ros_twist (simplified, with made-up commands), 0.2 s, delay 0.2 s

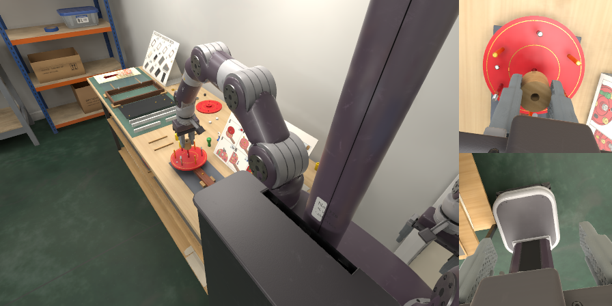R 334 -104 154, 0 0 -100, 0 -100 0, 94. L 85 701 124, 1 17 -99, 100 -5 0, 31. Base. Camera -267 -78 755, 46 62 -64, 81 -59 0

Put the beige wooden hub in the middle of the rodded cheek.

right_twist: {linear: {x: 0.000, y: 0.000, z: 0.000}, angular: {x: 0.00, y: 0.00, z: 0.00}}
right_gripper: {position: 0.094}
left_twist: {linear: {x: 0.002, y: 0.003, z: -0.110}, angular: {x: 0.00, y: 0.00, z: 0.00}}
left_gripper: {position: 0.000}
cmd_vel: {linear: {x: 0.000, y: 0.000}, angular: {z: 0.00}}
